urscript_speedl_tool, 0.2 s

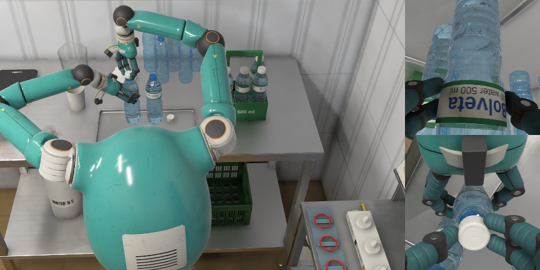R -235 1140 1439, -1 100 0, -63 0 78, 23, tips 0 -21 145, 12 19 146, -12 20 146. L -238 1234 1439, 58 69 43, -61 1 79, 52, tips 0 35 145, 12 -34 146, -12 -34 146. Base. Camera 1384, 2 71 70, 100 -3 0

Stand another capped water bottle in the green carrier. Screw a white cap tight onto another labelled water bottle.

speedl(in_tool([0.003, -0.001, 0.002, 0.00, -0.01, 1.61]), a=5) # right
rq_move(239) # right
set_thumb([0.000, 0.000, 0.000]) # right
set_index([0.000, 0.000, 0.000]) # right
set_middle([0.000, 0.000, 0.000]) # right
speedl(in_tool([0.000, 0.000, 0.000, 0.00, 0.00, 0.00]), a=5) # left
rq_move(181) # left
set_thumb([0.000, 0.000, 0.000]) # left
set_index([0.000, 0.000, 0.000]) # left
set_middle([0.000, 0.000, 0.000]) # left
set_base([0.000, 0.000, 0.00])
